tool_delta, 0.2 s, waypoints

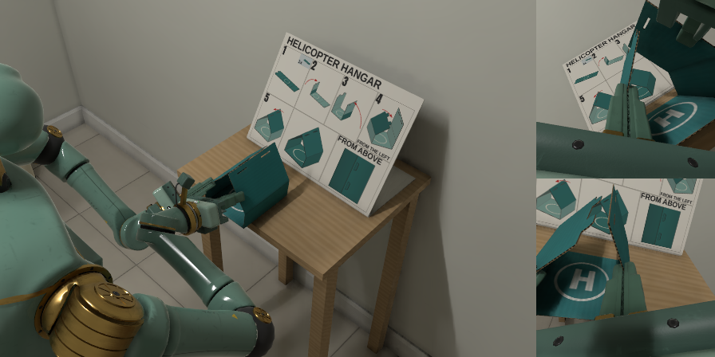R -73 913 927, 73 20 65, 66 -45 -60, 0. L -142 936 995, 84 -36 41, 54 69 -49, 0. Base. Camera 1008, 0 68 73, 100 1 0

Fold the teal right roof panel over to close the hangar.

R498497501500500499499 L498501500499499501499
